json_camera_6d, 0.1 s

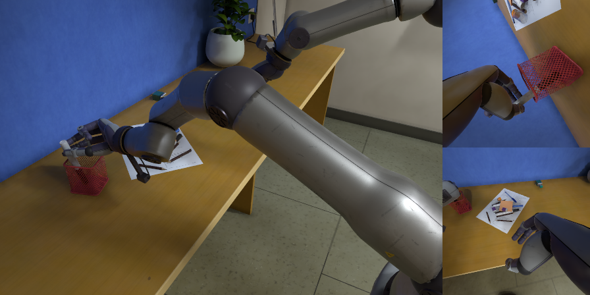R 58 -85 934, -23 97 3, -54 -15 83, 45, tips 16 21 136, 25 82 138, 6 82 138, -15 83 134. L -365 3 874, -96 27 -2, 16 52 -84, 11, tips 16 -35 137, 24 -63 138, 6 -62 138, -11 -28 71. Camera 611, 3 -84 -54
{"right": {"position": [0.058, -0.085, 0.934], "rotation": [-0.813, -0.173, -0.556, -0.535, -0.153, 0.831], "gripper": 0.045, "thumb": [0.016, 0.021, 0.136], "index": [0.025, 0.082, 0.138], "middle": [0.006, 0.082, 0.138], "ring": [-0.015, 0.083, 0.134]}, "left": {"position": [-0.365, 0.003, 0.874], "rotation": [0.214, 0.815, 0.539, 0.158, 0.515, -0.842], "gripper": 0.011, "thumb": [0.016, -0.035, 0.137], "index": [0.024, -0.063, 0.138], "middle": [0.006, -0.062, 0.138], "ring": [-0.011, -0.028, 0.071]}}

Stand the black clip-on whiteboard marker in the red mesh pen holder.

{"right": {"position": [0.058, -0.085, 0.934], "rotation": [-0.813, -0.173, -0.556, -0.535, -0.152, 0.831], "gripper": 0.045, "thumb": [0.016, 0.020, 0.137], "index": [0.025, 0.082, 0.138], "middle": [0.005, 0.082, 0.138], "ring": [-0.015, 0.083, 0.134]}, "left": {"position": [-0.365, 0.007, 0.877], "rotation": [0.214, 0.815, 0.538, 0.158, 0.515, -0.843], "gripper": 0.000, "thumb": [0.019, -0.063, 0.127], "index": [0.022, -0.047, 0.131], "middle": [0.005, -0.052, 0.133], "ring": [-0.011, -0.028, 0.070]}}
